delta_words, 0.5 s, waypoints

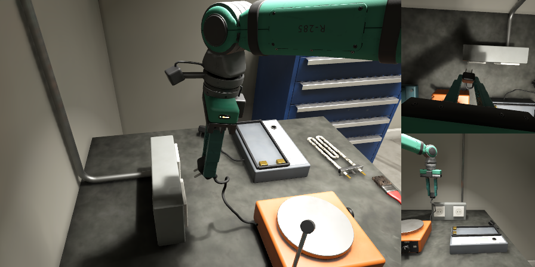R 17 382 451, -11 99 -1, -7 1 100, 35. Camera 603, 0 56 83, 100 0 0

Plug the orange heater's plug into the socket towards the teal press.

R right 7 up 5 away 33 tipnear 2 ccw 5 tipleft 21 close 9
